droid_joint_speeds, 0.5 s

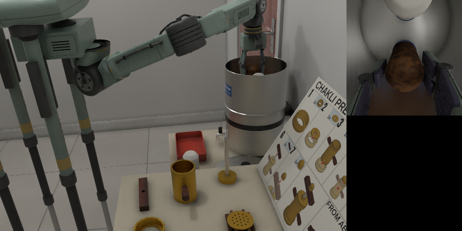R joints 27 113 -92 81 -67 91 139, 776 152 276, 0 0 -100, -100 -9 0, 56. Torso joints 601. Base. Camera 542 -1100 744, -6 89 -45, 100 2 -8

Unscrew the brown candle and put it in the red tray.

[0.00, 0.01, -0.01, 0.01, 0.01, -0.01, 0.06, 0.86, 0.000, 0.000, 0.000, 0.000]
